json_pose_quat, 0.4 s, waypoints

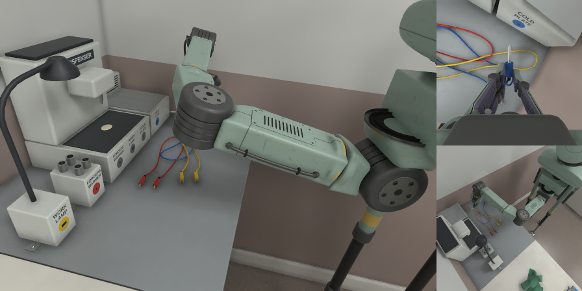R 675 -398 92, 19 -20 -96, 26 -93 25, 13. Base. Camera 528 458 503, 3 -85 -53, -99 -8 8
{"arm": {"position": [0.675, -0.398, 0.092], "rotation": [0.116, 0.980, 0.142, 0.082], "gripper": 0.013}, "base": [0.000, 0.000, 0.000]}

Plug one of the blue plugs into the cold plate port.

{"arm": {"position": [0.702, -0.395, 0.060], "rotation": [0.013, 0.998, -0.063, 0.015], "gripper": 0.000}}
